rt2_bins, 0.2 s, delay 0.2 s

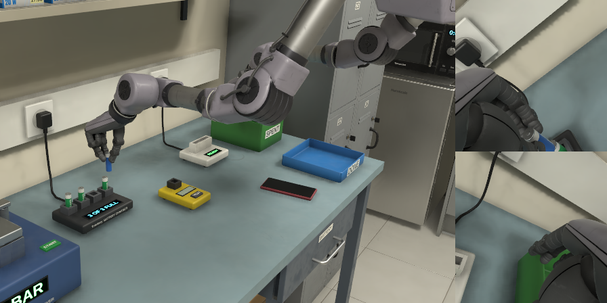R 623 1 144, 0 0 -100, 100 0 0, 96, tips 15 -12 123, 26 105 124, 5 106 125, -16 106 122, -40 102 103. L 497 502 139, 0 0 -100, -94 -33 0, 5, tips 15 -38 124, 22 -60 125, 5 -56 124, -12 -43 55, -28 -40 51. Base. Camera -642 1058 692, 71 -58 -39, -61 -79 7

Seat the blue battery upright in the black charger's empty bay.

0 128 128 128 128 128 128 0 128 128 128 128 128 128 128 128 128 128 128 128 128 128 128 128 137 125 127 128 128 255 128 128 128 128 129 128 128 128 128 128 128 128 128 128 128 128 128 128
